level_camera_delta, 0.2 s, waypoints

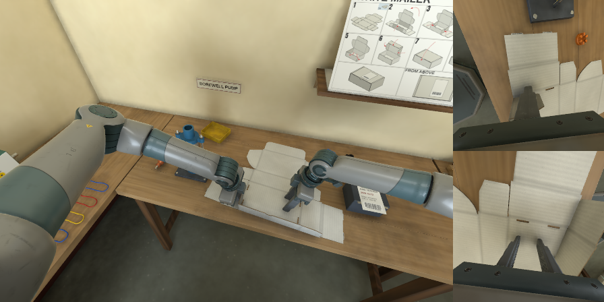R 241 712 424, -20 98 7, -32 0 -95, 45. L 48 706 444, 20 95 25, 32 -30 90, 0. Base. Camera 728, 0 71 71, 100 0 0

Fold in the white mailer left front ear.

R501515496499499499501 L542501475500500500501 B500501500
